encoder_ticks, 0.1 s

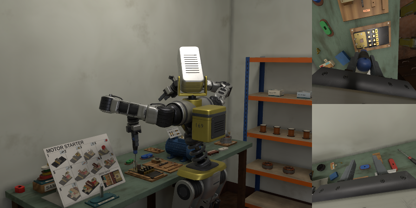R joints 134 73 -111 125 -109 68 56, 484 -291 424, 78 0 -62, 0 -100 0, 50. L joints 101 26 -108 103 -80 71 -40, 412 54 195, -3 -9 -100, -92 39 -1, 32. Torso joints 472. Base. Camera -972 1449 717, 65 -75 -14, -75 -66 0
3572,2875,786,3466,809,2827,2687,50,3196,2348,823,3217,1140,2853,1593,32,472,0,0,2048

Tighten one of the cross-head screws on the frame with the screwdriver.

3572,2875,785,3466,808,2827,2687,50,3221,2348,797,3243,1118,2821,1949,23,473,0,0,2048
